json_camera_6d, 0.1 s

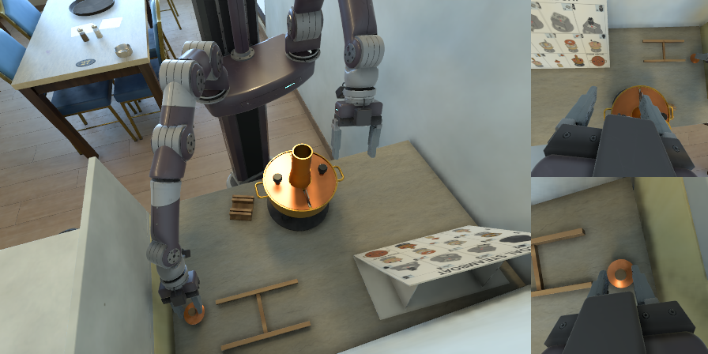R -217 380 752, 15 87 47, -97 21 -9, 44. L 218 -61 649, 5 90 44, -100 5 3, 78. Base. Camera 877, -5 -56 -83
{"right": {"position": [-0.217, 0.380, 0.752], "rotation": [0.175, 0.445, -0.878, -0.973, 0.214, -0.086], "gripper": 0.044}, "left": {"position": [0.218, -0.061, 0.649], "rotation": [-0.002, 0.441, -0.897, -0.999, 0.048, 0.026], "gripper": 0.078}, "base": [0.000, 0.000, 0.000]}

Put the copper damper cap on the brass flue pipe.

{"right": {"position": [-0.215, 0.393, 0.764], "rotation": [0.175, 0.442, -0.880, -0.973, 0.212, -0.087], "gripper": 0.044}, "left": {"position": [0.218, -0.061, 0.649], "rotation": [-0.002, 0.441, -0.897, -0.999, 0.048, 0.025], "gripper": 0.078}, "base": [0.000, 0.000, 0.000]}
